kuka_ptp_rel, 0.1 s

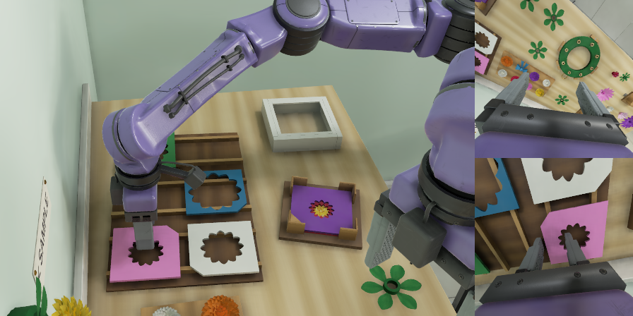R joints 98 33 61 51 -42 -90 67, 650 -331 27, 0 0 -100, 46 89 0, 44. L joints 144 6 36 64 10 -106 62, 561 107 314, 0 0 -100, 0 100 0, 94. Torso joints 675. Base. Camera 890 269 747, -43 -62 -66, -84 55 4

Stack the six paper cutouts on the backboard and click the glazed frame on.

R: PTP_REL {A1 -0.08, A2 -0.12, A3 0.02, A4 -0.22, A5 0.06, A6 -0.02, A7 -0.06}
R: GRIP(40.7)
